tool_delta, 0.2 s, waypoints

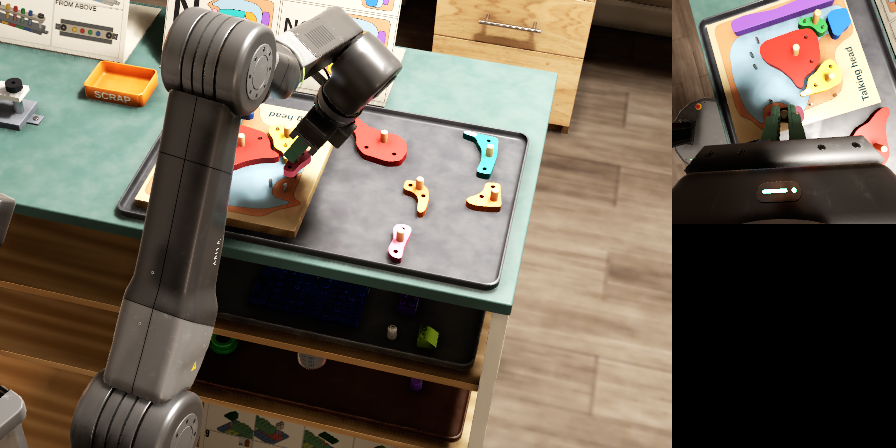R -38 1076 1296, -46 86 24, 46 0 89, 11. Base. Camera 1168, 2 69 72, 100 -2 0

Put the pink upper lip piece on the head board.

R502495505506500492490 B500500500
